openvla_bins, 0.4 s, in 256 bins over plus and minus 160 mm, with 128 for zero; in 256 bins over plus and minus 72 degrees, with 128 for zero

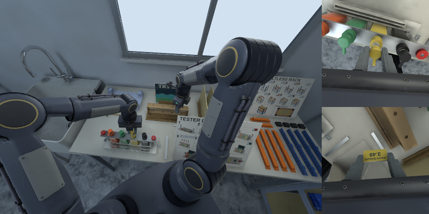R 112 8 741, 0 62 79, 58 -64 50, 47. L -159 138 685, -7 69 72, 100 2 8, 23. Base. Head -25 52. Camera 798, 0 -61 -79

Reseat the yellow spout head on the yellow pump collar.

128 128 128 128 128 128 96 127 122 119 137 140 132 34 128 128 128 128 128
